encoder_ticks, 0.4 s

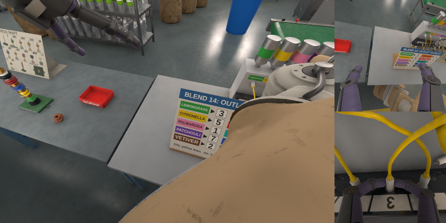R joints 76 114 -142 77 -12 6 42, -8 -762 50, 13 -28 -95, 93 37 1, 14, tips 0 -16 129, 0 14 130. L joints 140 -10 -108 71 -30 43 -116, 365 -166 501, 11 -57 -82, -82 -51 25, 126, tips 0 75 146, 0 -74 147. Torso joints 605. Base. Head -45 52. Camera 67 -57 648, 43 -43 -79, -71 -71 0
2917,3344,436,2921,1907,2122,2526,14,0,-16,129,0,14,130,3644,1930,814,2854,1706,2541,724,126,0,75,146,0,-74,147,605,0,0,2048,1536,2641

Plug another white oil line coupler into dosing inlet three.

2918,3344,435,2921,1908,2121,2527,28,0,-22,130,0,22,131,3644,1930,814,2855,1706,2541,724,126,0,75,146,0,-74,147,605,0,0,2048,1536,2641
